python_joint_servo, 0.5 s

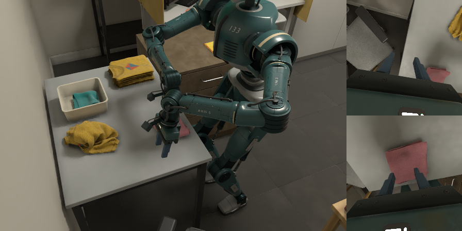R joints 75 2 -91 89 75 -89 87, 384 76 82, -1 -1 -100, 0 -100 1, 52. L joints 93 56 -98 101 82 -76 45, 507 278 161, 20 -1 -98, -2 -100 1, 51. Torso joints 391. Base. Camera 745 963 988, -28 -68 -68, -92 38 0
right.servo_j([1.311, 0.036, -1.593, 1.546, 1.317, -1.545, 1.519])
right.gripper.move(0.052)
left.servo_j([1.621, 0.984, -1.706, 1.765, 1.439, -1.321, 0.787])
left.gripper.move(0.051)
torso.move(0.391)
base.move(0.000, 0.000, 0.000)

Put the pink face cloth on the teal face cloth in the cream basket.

right.servo_j([1.231, -0.006, -1.647, 1.456, 1.242, -1.466, 1.487])
left.servo_j([1.618, 0.983, -1.703, 1.746, 1.441, -1.318, 0.769])
